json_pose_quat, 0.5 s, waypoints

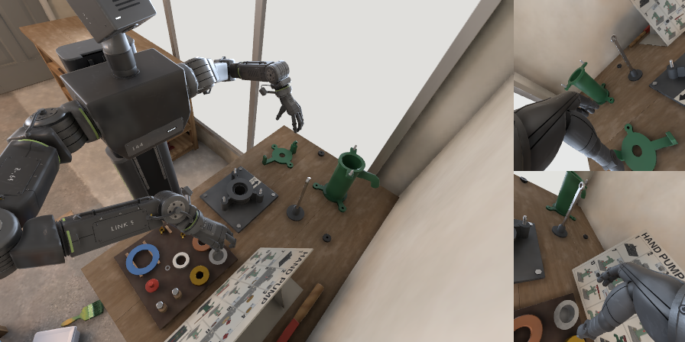R 464 -51 162, 0 0 -100, 81 59 0, 72, tips 13 -3 104, 20 81 105, 5 83 105, -9 34 55, -18 33 50. L 295 457 206, 0 0 -100, -100 0 0, 81, tips 13 10 103, 18 -89 104, 3 -89 105, -11 -90 102, -24 -88 86. Base. Camera 717 -216 839, -40 50 -77, 71 70 7
{"right": {"position": [0.464, -0.051, 0.162], "rotation": [0.001, -0.455, -0.891, -0.001], "gripper": 0.072, "thumb": [0.013, -0.003, 0.104], "index": [0.020, 0.081, 0.105], "middle": [0.005, 0.083, 0.105], "ring": [-0.009, 0.034, 0.055], "little": [-0.018, 0.033, 0.050]}, "left": {"position": [0.295, 0.457, 0.206], "rotation": [0.001, 0.707, -0.707, 0.000], "gripper": 0.081, "thumb": [0.013, 0.010, 0.103], "index": [0.018, -0.089, 0.104], "middle": [0.003, -0.089, 0.105], "ring": [-0.011, -0.090, 0.102], "little": [-0.024, -0.088, 0.086]}, "base": [0.000, 0.000, 0.000]}

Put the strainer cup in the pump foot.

{"right": {"position": [0.462, -0.052, 0.064], "rotation": [0.000, -0.454, -0.891, -0.001], "gripper": 0.066, "thumb": [0.013, -0.002, 0.105], "index": [0.020, 0.080, 0.106], "middle": [0.005, 0.081, 0.106], "ring": [-0.009, 0.033, 0.057], "little": [-0.018, 0.033, 0.051]}, "left": {"position": [0.294, 0.457, 0.205]}, "base": [0.000, 0.001, 0.000]}
